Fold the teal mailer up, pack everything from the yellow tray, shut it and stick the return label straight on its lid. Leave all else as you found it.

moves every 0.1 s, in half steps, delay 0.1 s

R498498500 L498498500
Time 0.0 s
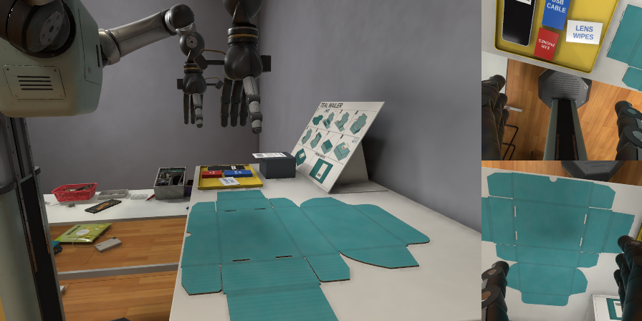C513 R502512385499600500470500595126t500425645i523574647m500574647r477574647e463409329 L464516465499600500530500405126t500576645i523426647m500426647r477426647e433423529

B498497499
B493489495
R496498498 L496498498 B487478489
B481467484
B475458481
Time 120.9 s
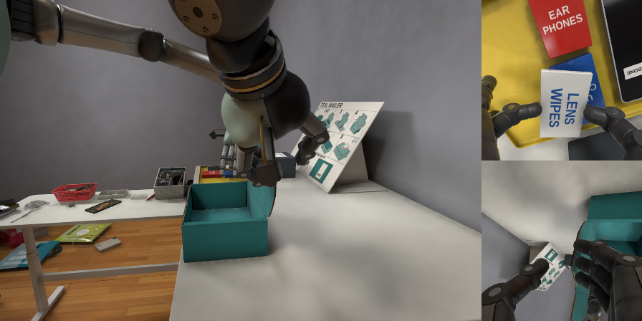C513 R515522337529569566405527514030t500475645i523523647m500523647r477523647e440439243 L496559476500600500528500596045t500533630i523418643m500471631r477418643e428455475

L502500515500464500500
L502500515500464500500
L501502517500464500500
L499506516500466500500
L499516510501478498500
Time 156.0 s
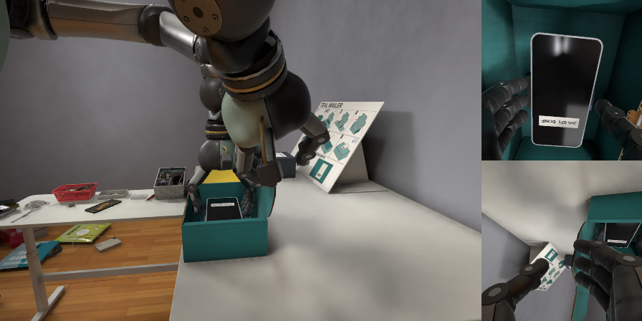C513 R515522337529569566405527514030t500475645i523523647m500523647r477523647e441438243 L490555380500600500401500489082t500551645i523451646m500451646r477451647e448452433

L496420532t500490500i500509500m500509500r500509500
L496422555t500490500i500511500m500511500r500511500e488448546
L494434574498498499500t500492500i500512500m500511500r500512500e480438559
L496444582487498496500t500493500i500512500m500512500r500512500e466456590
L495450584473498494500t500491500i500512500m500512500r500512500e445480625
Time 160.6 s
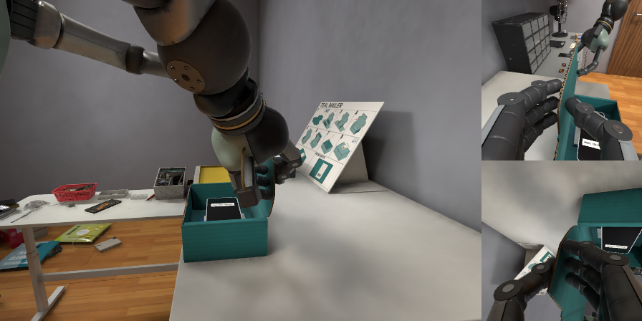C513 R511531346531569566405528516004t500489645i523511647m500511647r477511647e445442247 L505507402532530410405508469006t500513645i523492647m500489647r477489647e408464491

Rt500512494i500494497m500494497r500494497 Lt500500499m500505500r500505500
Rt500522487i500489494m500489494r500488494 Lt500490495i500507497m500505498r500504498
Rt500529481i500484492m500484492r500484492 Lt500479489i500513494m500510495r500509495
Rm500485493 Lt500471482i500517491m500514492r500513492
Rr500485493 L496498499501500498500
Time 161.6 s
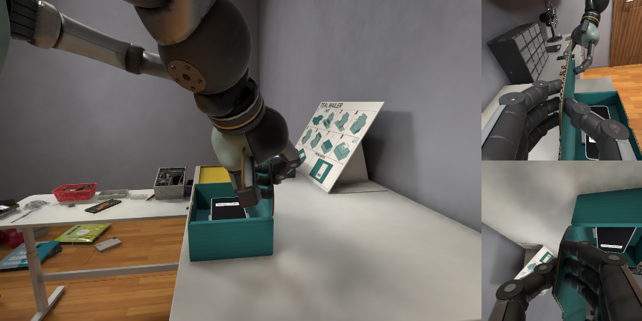C513 R511531346530569566405527515000t500493644i523508646m500508646r477508646e445442247 L503508401528527408408534482000t500509644i523493647m500494646r477495645e408463491

L476514497534528425500i500520491r500510495
L478518497538524424500
Rt500525484m500485493r500483492 L482520497542520423500
L487520496546514426500
L489522496543508429500e491478508
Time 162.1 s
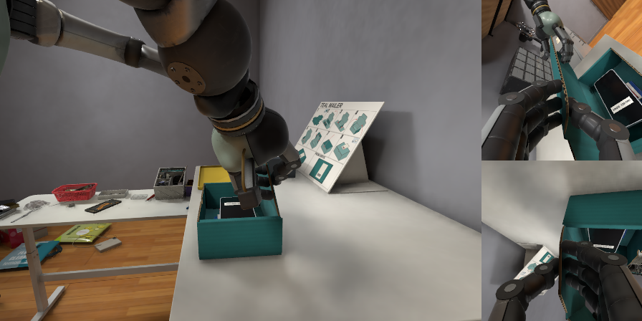C513 R511531346531569566405528515000t500493644i523508646m500508646r477509646e445443247 L498511401527533410445582514000t500510644i523493646m500495646r477496645e407457493

L492524500533502426500i500518492
L496524501520498427500
L499524502513498429500
L501524502513498429500
L506522502510496432500e505542489
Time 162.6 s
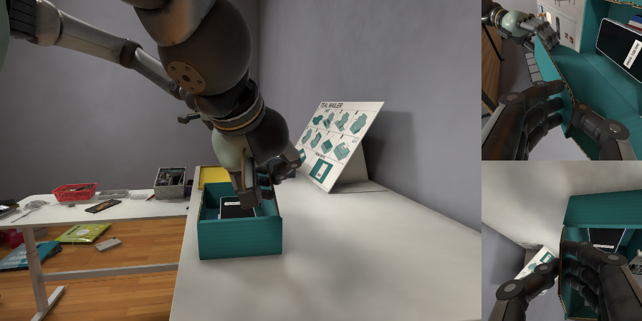C513 R511531345531569566405527515000t500493644i523508646m500508646r477508646e445442247 L497518400549530418512591540000t500511645i523494646m500495646r477496645e402460495

L508520502509496438500e514544483
L508516502509498444500
L508514502508498452500
L506508502506496466500t500470481i500517492m500513494r500509496
hold
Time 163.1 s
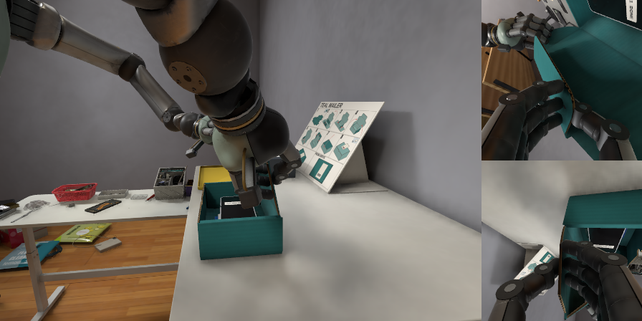C513 R512531346531569566405527515000t500493644i523508646m500508646r477508646e445443248 L499522401559505419557569545000t500511645i523494646m500495646r477496645e404471492

L496492501499496523500
L490482499496496560500
Rt500525485i500484492 L487474500495498578500
L487472500494498582500e500434515
L494472500494496580500e511438505
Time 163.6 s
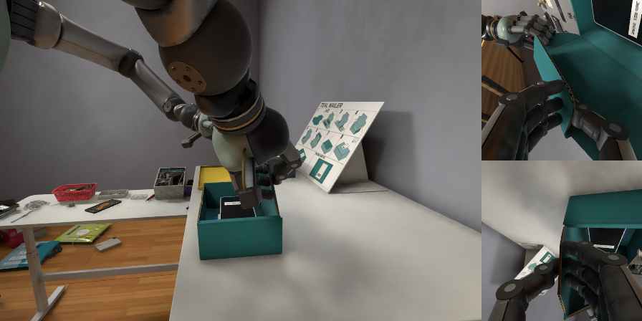C513 R511531346531569566405527516000t500493644i523508646m500508646r477508646e445443247 L497520400555519419535583543000t500511645i523494646m500495646r477495645e402465494

L498474499494498575500t500476487i500513495m500510496r500507497
L500478500491498564500t500492497i500504499m500503499r500503499
L499482502489498549500t500501500i500499500m500499500r500501500
L497486503487498536500r500499500
L496488505488500526500t500499499m500501499r500501499
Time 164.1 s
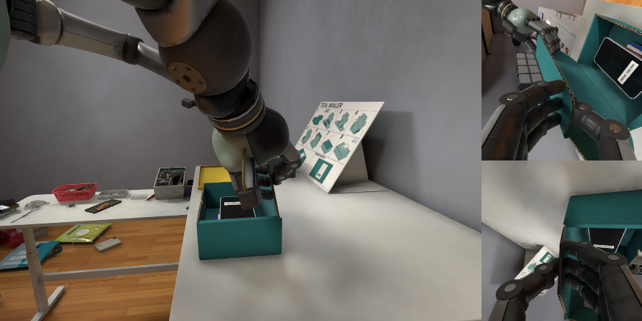C513 R511531346531569566405527515000t500493644i523508646m500508646r477508646e445443247 L497515401538540416482592535000t500512646i523495646m500494646r477494646e405455494

L491492516491500516500m500501500r500501499
L485492529495500509500t500501499i500498500m500499500r500500499
L478496545499498502500t500505499i500494500m500494500r500494500
L473494553504502495500t500509499i500490500m500488500r500489500
L478492550512510483500t500511500i500488501m500484500r500486501e478480512
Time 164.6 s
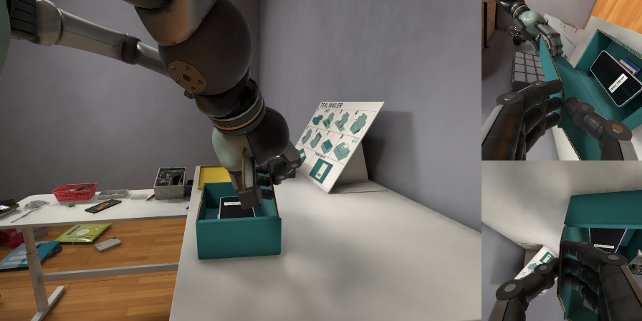C513 R511531345531569566405527515000t500493644i523508646m500508646r477508646e445442247 L494513407532539414466590528005t500514645i523491646m500491646r477492645e402455496

L489488543520518470500i500489501m500488501r500488501e496468505
L496490532526524464500r500493501e504472499
L499490525531526461500m500498500e506474495
L497494522531528459500e509474499
L498492520531528459500e510470495
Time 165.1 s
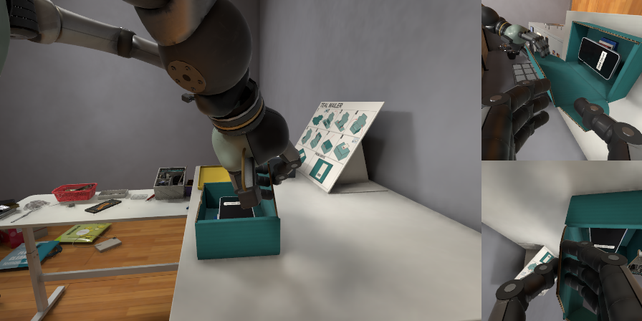C513 R511531345531569566405527516000t500493644i523508646m500508646r477508646e445443247 L491512417529545416492589545030t500524645i523478647m500477647r477478647e398448498

L500496521531528459500e513470491
L504498520532528457500
L507504517532528457500
Rt500524486m500485493 L508508515531528459500
L510508514531528459500
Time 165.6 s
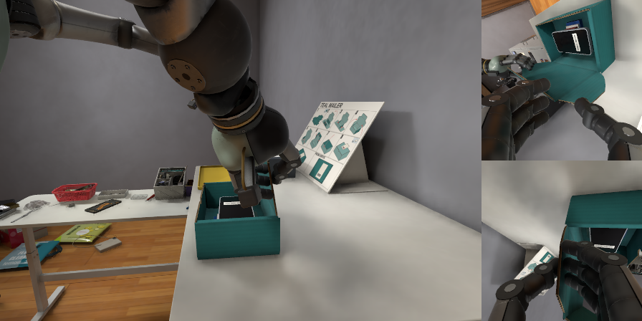C513 R511531346531569566405527515000t500493644i523508646m500508646r477508646e445442248 L492511423528558423538567564030t500525645i523477647m500477646r477477647e399441497

L511510512532528457500
L512510508532528457500
L513510506532528457500
L511512505532528457500e511502493
L511514504530528457500
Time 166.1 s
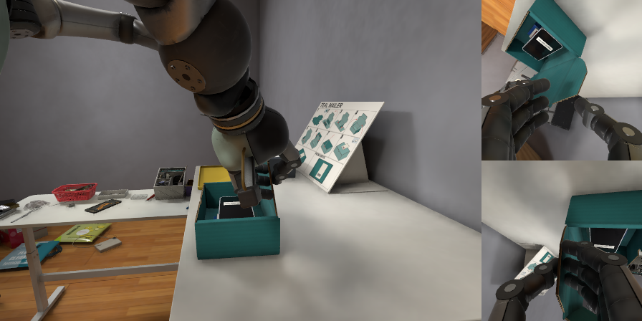C513 R511531345531569566405527515000t500493644i523508646m500508646r477508646e445442248 L496515427534567434576521561030t500525645i523477647m500477646r477477647e401437496

L513516500529528459500
L512514495529526461500e509510497
L512518489524520470500e514516494
L511520485515512479500
L508512488507506490500
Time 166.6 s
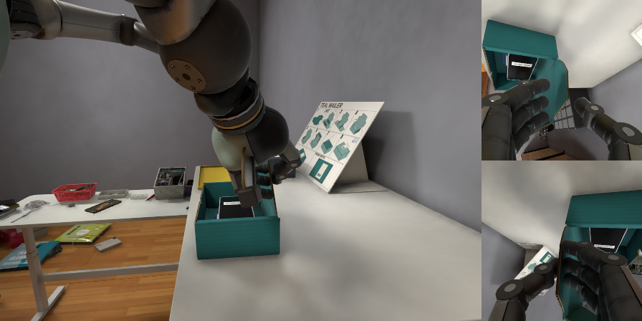C513 R511531346531569566405527515000t500493644i523508646m500508646r477507646e445442247 L501520427544569443589477540030t500525645i523477647m500477646r477477647e403439496

hold
hold
hold
hold
hold
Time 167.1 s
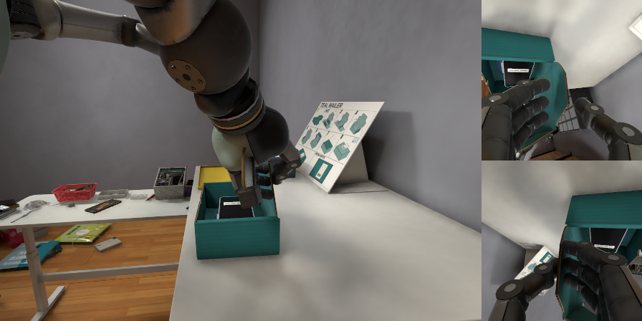C513 R511531345531569566405527515000t500493644i523508646m500508646r477507646e445442247 L502522425545569444589472537030t500525645i523477647m500477646r477477647e404440495

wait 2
L504510489499504498500
L511524478499508496500
L516532474502510494500
L517530472502510494500t500497500i500502500m500501500r500502500
L510528474501506496500t500494500i500506500m500505500r500505500
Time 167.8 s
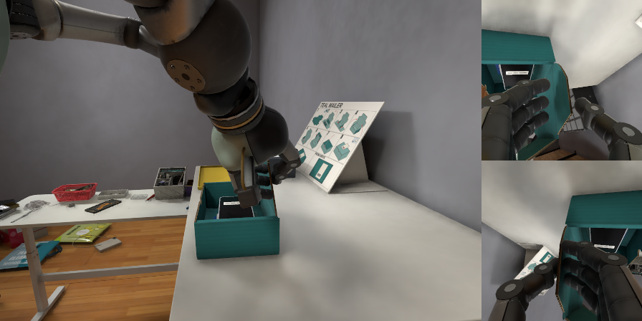C513 R511531345531569566405527515000t500493644i523508646m500508646r477507646e445442247 L504526422544568441589470533030t500525645i523477647m500477646r477477647e409442492

L503520478r500505500
L495512488t500494500i500506500m500505500r500505500
Lt500494500i500506500m500505500r500505500
Lt500494500i500506500m500505500r500505500
L498498499t500500499i500506500m500505500r500505500
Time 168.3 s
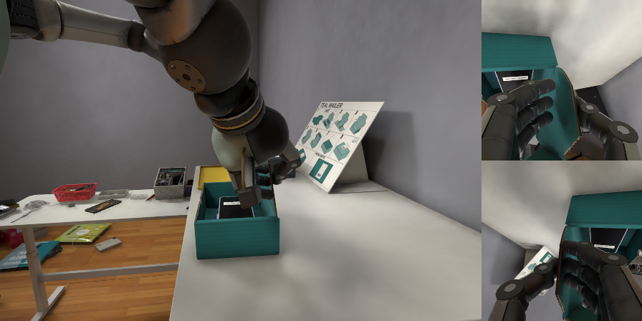C513 R511531345531569566405527515000t500493644i523508646m500508646r477507646e445442247 L506531417544567441590468530018t500518645i523484647m500482646r477483647e412445490

Li500506500m500505500r500505500
Ri500483491 Li500506500m500505500r500505500
Lt500501500i500506500m500505500r500506500
Lm500505500r500506500
Lm500505500r500505499
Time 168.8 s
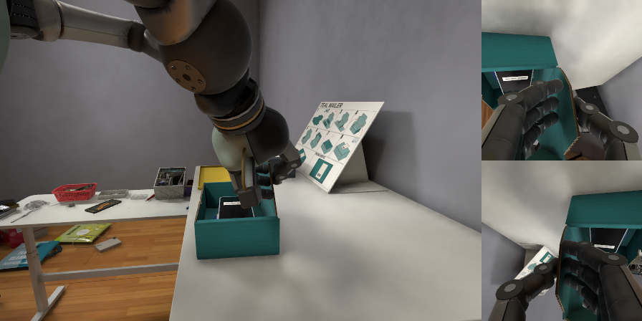C513 R511531346531569566405527515000t500493644i523508646m500508646r477507646e445442247 L506531417544567441590468530011t500518645i523492647m500489647r477490647e412445490

Lm500505500
Lt500492498i500505498m500503499r500504499
Lt500499500i500501499m500501500r500501500
Lt500498499i500502499m500501499
Lt500489495i500506497m500506497r500506497
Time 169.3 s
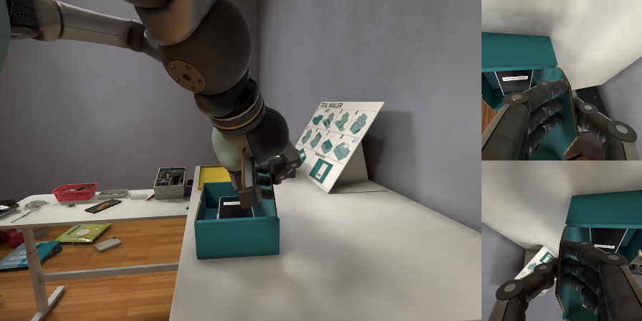C513 R511531346531569566405527515000t500493644i523508646m500508646r477508646e445442247 L506531417544567441590468530003t500516645i523497646m500495646r477496646e412445490

Lt500478489i500512494m500512494r500511494
R496498499500504500500 L496498499500498500500t500473485i500515492m500514493r500514492
R484500499499522502500 L490498497498484508500t500475486i500514493m500512494
R469504499503540505500 L483496495493468515500
R463502503508554515500e492512491 L475496492489452522500e490498505
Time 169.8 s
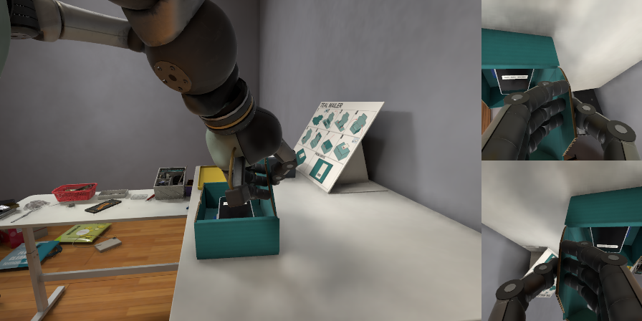C513 R510531346536569562407526526000t500493644i523508646m500508646r477507646e444443247 L505531417546569443588473538000t500514643i523499645m500498645r477497645e412445490

R464502510511562526500 L471496487486442525500m500512494r500514493
R470500516518566529500e517504520 L472498481480436525500
R472502523525568527500 L476500476472432523500
R473504525530564520500 L477500472468434515500e502518501
R473506527533562510500t500524487i500486493m500485493r500482491 L478502468465436506500
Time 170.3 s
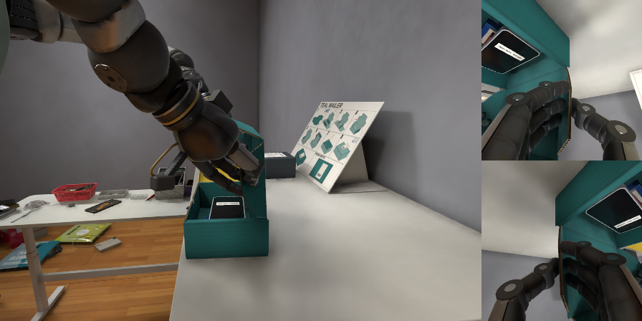C513 R502531349553571547435499576000t500493644i523506645m500508646r477508646e445445247 L499531413558571460557501582000t500513643i523500645m500498645r477496646e409447492

R475510526534556500500 L478506468466444494500t500477488i500511494r500517492
R479512527532550491500e516558528 L480508471469452486500
R482512524526540485500e517554532 L484510476477460480500
R485512521520532481500e524538545 L487510481484468478500
R486512517514524481500t500521488m500483492r500480490e534514565 L488510486489476480500
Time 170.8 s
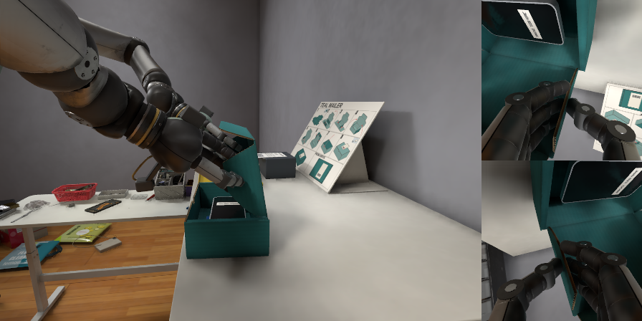C513 R497533355575556535473477594000t500494643i523507646m500508646r477509647e449457253 L494533406579556474516522596000t500512642i523500645m500498645r477496647e409458492

R488512513509514484500e544492581 L489508488493486483500t500478489m500514493r500518490
R490508505505506485500e541484584 L491508495496492484500e499546489
R492508506503504484500e534508581 L491508495498496485500e498548485
R493508504501504484500e522538578 L490508497500496485500e501546484
R492508500501504484500e511558566 L490508497501496484500
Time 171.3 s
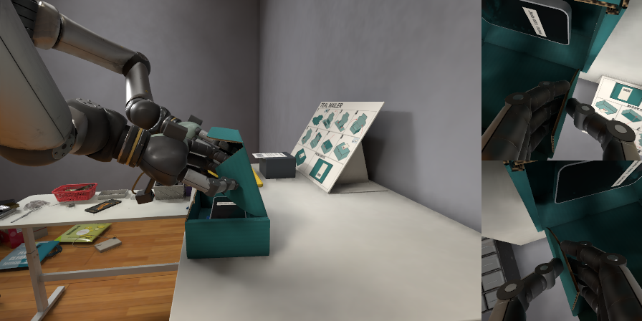C513 R494535356585543529481475595000t500494643i523507646m500508647r477509647e458458272 L492535404588544481508525596000t500512642i523500645m500498645r477496647e409470489

R492510500501500484500e496574541 L492508500501500484500
R488512505501496484500e464608487 L492510500503502484500
R492510498499496483500e430632437 L492510500503502484500
R496508486498498480500e427614438 L490508497501504484500
R495512484497496476500e440582463 L488512498504508480500
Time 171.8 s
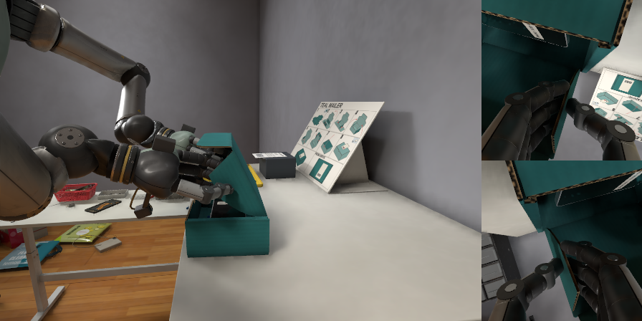C513 R492538357590533530477477595000t500494643i523507646m500508647r477510647e452481274 L490538405593532481512522597000t500512642i523500645m500498645r477496647e409479485

R491520489494488467500t500520489i500485492m500482490r500479488e445566475 L486522504509512469500t500479490i500513493m500514492r500518489e484546485
R489524488492486464500t500512494i500491496m500489495r500486494e452552479 L486524506510514468500e473554485
R490514491494490477500t500502499i500498499m500498499r500498499e472530489 L489514503506508479500
Rt500499500i500501500m500501500r500501500
hold
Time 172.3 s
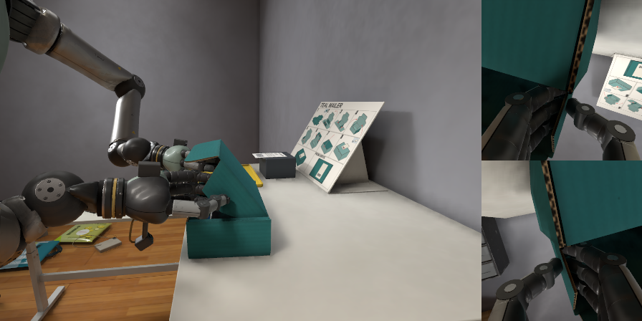C513 R490542355592515536466487593000t500493644i523507646m500509647r477511648e439497267 L488542406596514475524513596000t500512643i523500645m500498645r477496647e405488483

R498500499501500498500i500501500m500501500
Rt500499500i500501500r500500499
Rt500496500i500504500m500504500r500503500
Rt500490500i500508500m500507499r500507498
Rt500487501i500508501m500507500r500507499 Lt500480490i500512494m500515492r500519488
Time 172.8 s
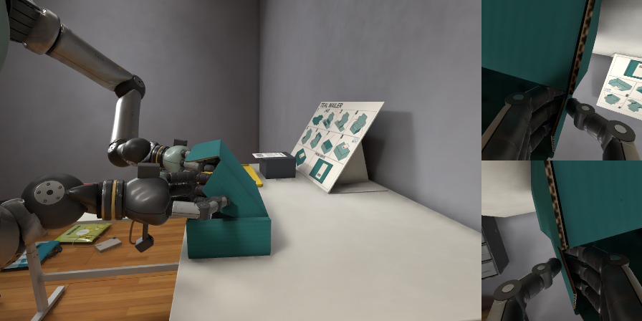C513 R490542355592514536466487593002t500491644i523509646m500511647r477513648e439498267 L488542405596515475523513596000t500512643i523500645m500498645r477496646e405488482

Rt500491501i500506501m500505500r500504500
Rr500501500
Rt500499500i500502500
R490496499t500497500i500504500m500503500r500502500
R471494498496496499500t500496500i500505500m500504500r500503500e482510484
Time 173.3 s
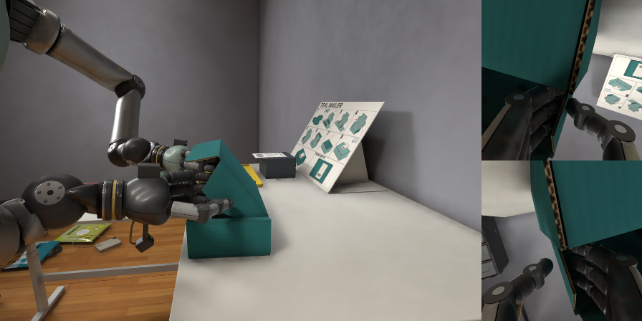C513 R490542355592514536466487593020t500480645i523517647m500518647r477519647e439498267 L488542405596515475523513596000t500512643i523500645m500498645r477496646e405488482

R453490496r500503500e463522472
R441488494498498499500e446536471
R438488498e441542475
R446490498e445538483
R457488489495496503500t500497500i500503500m500503500r500503500e455514469
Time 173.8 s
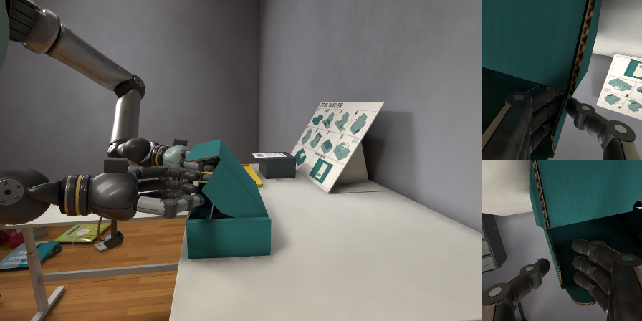C513 R477540354591515538464489592027t500477645i523522647m500522647r477522647e428505261 L488542405596515475523513596000t500512643i523500645m500498645r477496646e405488482

R465478470483486509500t500494500i500506500m500506500r500506500e464470426
R474464461471476514500t500491500i500509500m500509500r500509500e471430397 Lt500481491m500515491r500520487
R485454473465468519500t500489500i500511500m500511500r500511500e492398397
R495450490464468520500t500488500i500511500m500511500r500511500
R501456498469474518500
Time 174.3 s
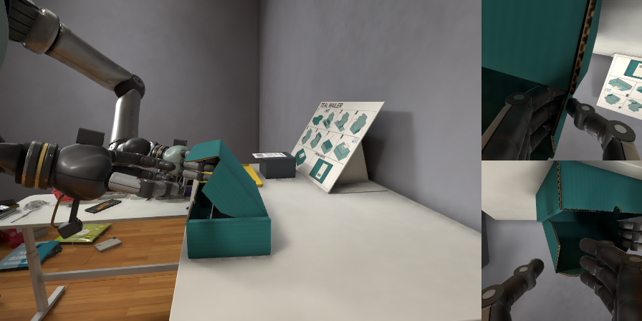C513 R470533349582531547450502587043t500469645i523530647m500530647r477530647e420495243 L488541405596515475523513596000t500512643i523500646m500498645r477496646e405488482

R501466502475480513500
R501472504479482513500e523406474
R501474504479482513500e533400487
R502476507479484513500r500501500e545402503
R505480512479484514500e559406525
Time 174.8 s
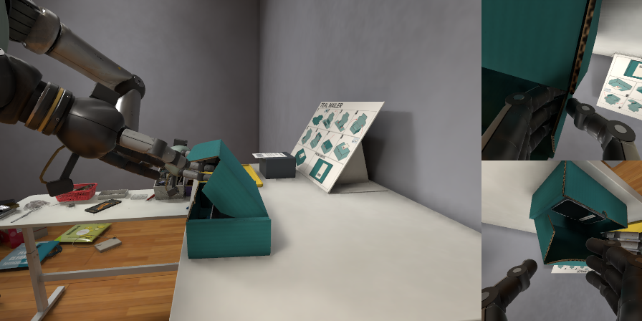C513 R471524350566554552432514572059t500461645i523538647m500537647r477537647e426469233 L488542405596515475523513596000t500512643i523500646m500498645r477496646e405488482

R508480515479484514500e567410540
R510482514477484514500e566418550
R511482518474482515500e567420562
R515482534465474519500
R521482548457468524500
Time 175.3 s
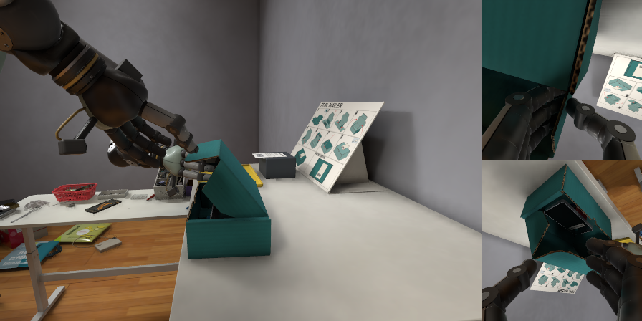C513 R473519354549572549418519555059t500460645i523538647m500537647r477538647e441447242 L488542405596515475523513596000t500512643i523500646m500498645r477496646e405488482

R523484555452466527500
R520484558453466525500
R518484558454464526500
R518486558454464526500 Lt500482492i500512493m500516491r500521487
R516488557454464526500
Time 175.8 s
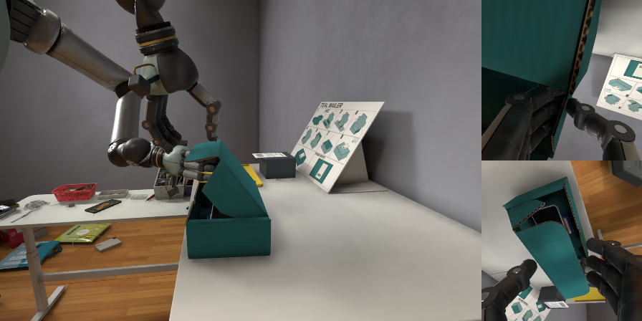C513 R478516368517596524402513517059t500460645i523538647m500537647r477538647e458428276 L488542405596515475523513596000t500512643i523500645m500498645r477496646e405488482

R515492561459468523500e500454676
R519496569474478515500e485462657
R523506568488488507500
R521522546495496503500
R516528524
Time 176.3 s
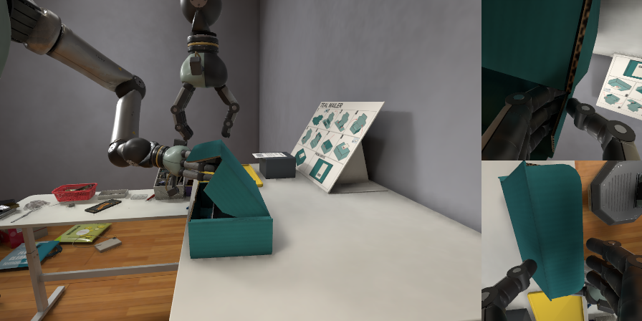C513 R483516384500600501400500494059t500460645i523538647m500537647r477538647e458419316 L488542406596515475523513596000t500513643i523500645m500498645r477496646e405488482

R506518506
hold
hold
hold
R498498499
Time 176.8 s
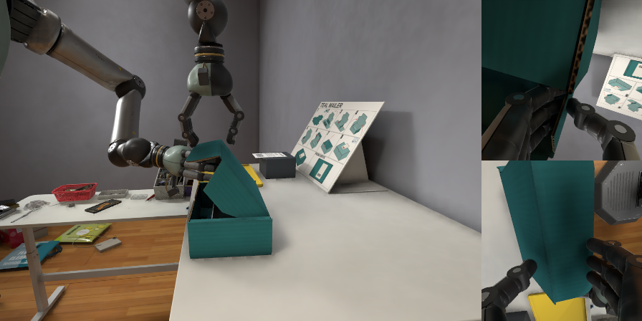C513 R485520387500600500400500494059t500460645i523538647m500537647r477538647e458422322 L488542406596515475523513596000t500513643i523500645m500498645r477496646e405488482

hold
Lt500482493r500522486
L497498497
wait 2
R506502502
R515506507501498498500
R511512505
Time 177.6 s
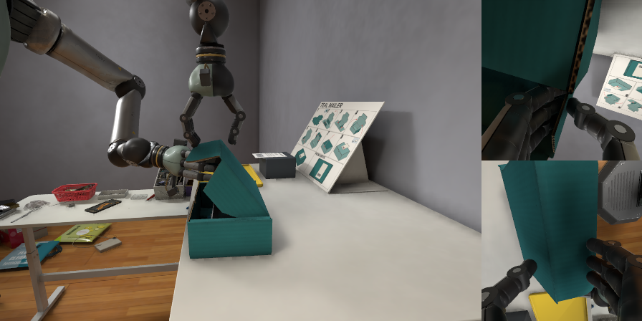C513 R487521388500600500400500494059t500460645i523538647m500537647r477538647e458422322 L488542405596515475523513596000t500513643i523500645m500498645r477496646e405488482

R502516501
R499518498 L499498498
R501516496500500500500 Lt500486494i500509495m500512493r500517490
R501510496 Lt500495499i500503499m500504498r500506497
Lt500501500i500499500m500499500r500499500
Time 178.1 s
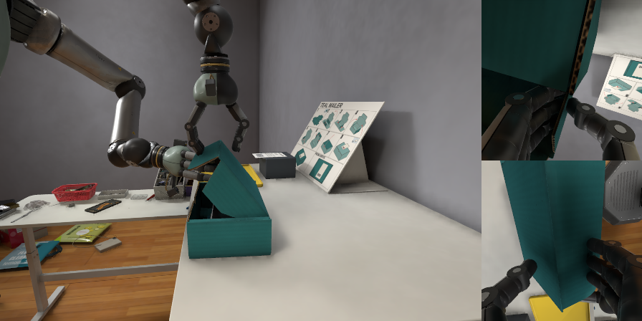C513 R488525389500600500400500493059t500460645i523538647m500538647r477538647e458425324 L488542405596515475523513596000t500513643i523500645m500498645r477496646e405489482

Rm500501500
R497500497 Lt500501500
Ri500500499 Lt500501500i500499500m500500499r500500499
Lt500503500i500497500m500497500r500498500
Ri500501500 Lt500508500i500491500m500490500r500491499
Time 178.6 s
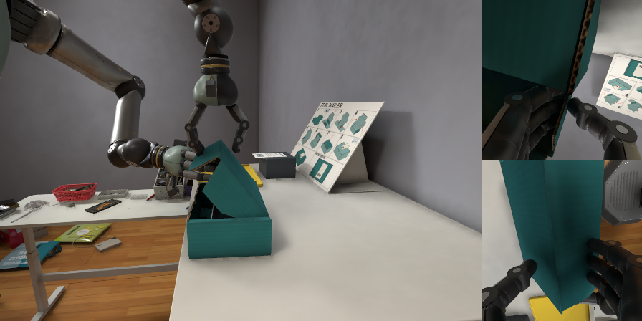C513 R488525389500600500400500493060t500460645i523538647m500538647r477538647e458426324 L488542406596514475523513596001t500515644i523499646m500496646r477494647e405489482

Lt500510501i500487501m500487501r500486500
Lt500509501i500487501m500489501r500485499
Rm500499500 Lt500504501i500490501r500487500
Ri500499500 Lt500500501
Lt500498500
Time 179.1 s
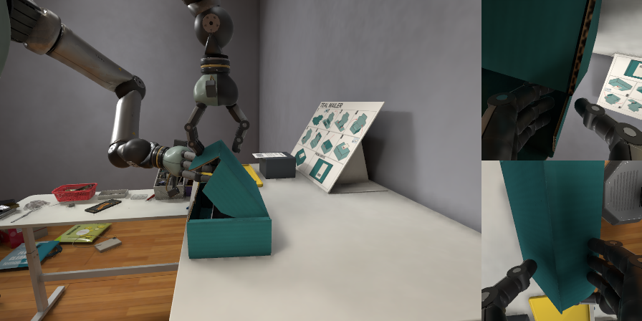C513 R488525388500600500400500493060t500460645i523539646m500539647r477538647e458426324 L488542405596514475524513596023t500525644i523485646m500484646r477480646e405489482

Lt500497500m500499500
Lt500497500r500500501
Lt500496500r500502501
Lr500503501
Lr500504500
L496498499t500503500i500497500m500496500r500501500
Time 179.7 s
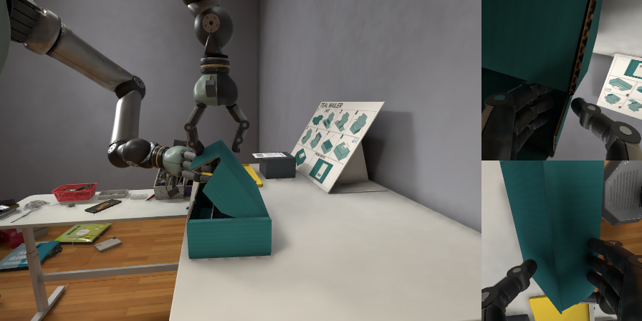C513 R488525388500600500400500493060t500460645i523538646m500538647r477538647e458426324 L488542405596514475524513596020t500520645i523482647m500482646r477478647e405489482

L484492499504502501500i500496500r500499500
L466488500506502500500
L451486495e466510515
L440486492e458516514
Ri500499500 L444488493e459516512
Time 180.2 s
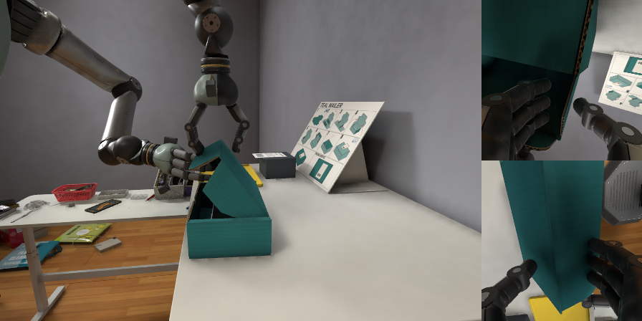C513 R488525388500600500400500493060t500460645i523538646m500538647r477538647e458426324 L480540405596515474524510596027t500523645i523478647m500478646r477478647e401489484

Rm500499500 L456490499t500502500i500498500m500498500r500497500e460510513
L468494536t500505500i500495500m500495500r500493500
L480494573500504500500t500508500i500492500m500491500r500489499
L489494576508524502500t500511500i500490500m500489500r500489500
L495498563514544502500t500512500i500488500m500488500r500490500
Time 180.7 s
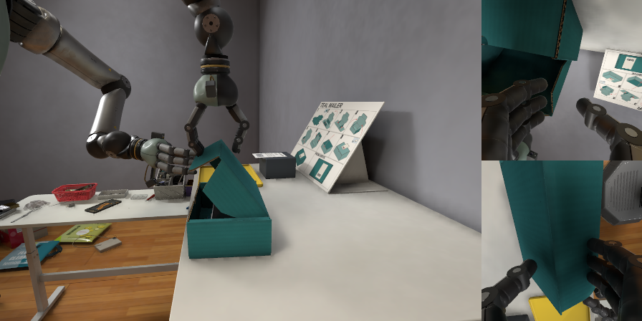C513 R488525388500600500400500493060t500460645i523538646m500538647r477538647e458426325 L471538415595515471527510596038t500529645i523473647m500472647r477470646e389487491

L505506552517554505500t500513500i500488500m500488500r500491500
L515512546519558508500t500513500i500488500m500488500r500490500
L528516540519560508500t500513500i500488500m500488500r500489500
L536520532519560508500t500513500i500488500m500488500r500488500
L543522524519560508500t500513500i500488500m500488500r500488500e567480487
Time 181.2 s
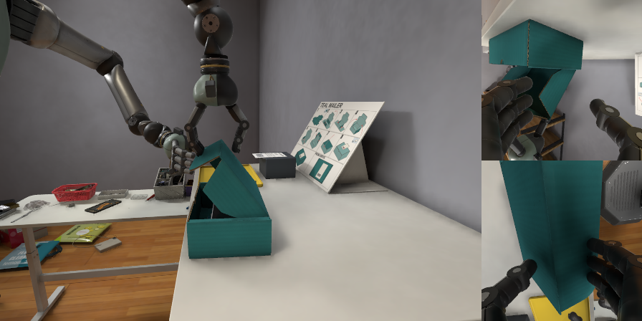C513 R488525388500600500400500493060t500460645i523538646m500538647r477538647e458426324 L473540426573525436566499575070t500544645i523457647m500456647r477457647e380465502

L543522515519558508500t500513500i500488500m500489500r500488500e591484476
L546520514519556506500t500513500i500488500m500489500r500488500
L545522512519556506500t500510500m500491500
L545522503519558506500
L545522495519558506500
